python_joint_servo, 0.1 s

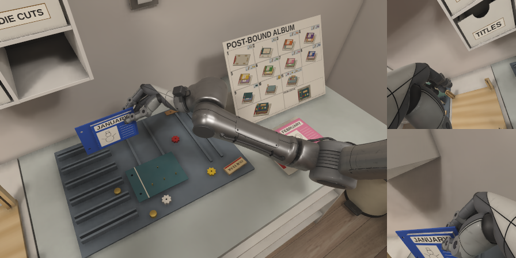R joints 17 24 -17 106 21 -44 74, 714 -179 977, 40 75 -53, 91 -41 11, 0, tips 17 42 134, 25 58 136, 7 58 135, -11 57 131. L joints 64 64 -48 117 58 -85 63, 673 251 1166, 0 0 -100, -100 0 0, 104, tips 9 10 133, 25 -112 135, 7 -113 135, -11 -113 131. Torso joints 788. Base. Camera 280 118 1473, 40 -54 -74, -81 -59 0
right.servo_j([0.299, 0.414, -0.297, 1.855, 0.361, -0.772, 1.286])
right.gripper.move(0.000)
right.move_thumb(0.017, 0.042, 0.134)
right.move_index(0.025, 0.058, 0.136)
right.move_middle(0.007, 0.058, 0.135)
right.move_ring(-0.011, 0.057, 0.131)
left.servo_j([1.121, 1.117, -0.839, 2.048, 1.020, -1.491, 1.100])
left.gripper.move(0.104)
left.move_thumb(0.009, 0.010, 0.133)
left.move_index(0.025, -0.112, 0.135)
left.move_middle(0.007, -0.113, 0.135)
left.move_ring(-0.011, -0.113, 0.131)
torso.move(0.788)
base.move(0.000, 0.000, 0.000)

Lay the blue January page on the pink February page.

right.servo_j([0.292, 0.421, -0.294, 1.861, 0.373, -0.773, 1.288])
right.move_thumb(0.021, 0.083, 0.111)
right.move_index(0.019, 0.033, 0.123)
right.move_middle(0.006, 0.046, 0.129)
right.move_ring(-0.011, 0.050, 0.128)
left.servo_j([1.122, 1.117, -0.839, 2.049, 1.020, -1.492, 1.100])
